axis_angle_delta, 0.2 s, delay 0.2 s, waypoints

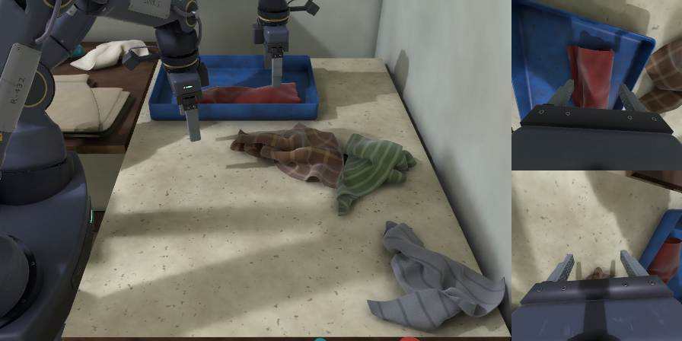R 371 187 82, 6 4 -100, -18 98 3, 88. L 563 387 80, 0 0 -100, 5 -100 0, 86. Base. Camera 398 -712 611, 9 80 -59, 99 -11 0

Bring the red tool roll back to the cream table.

right position: 0.0 0.0 0.0
left position: 0.2 0.0 -1.2; rotation: -0.44 0.60 0.66 0.7; gripper: 8.5
base: 0.0 0.0 0.0
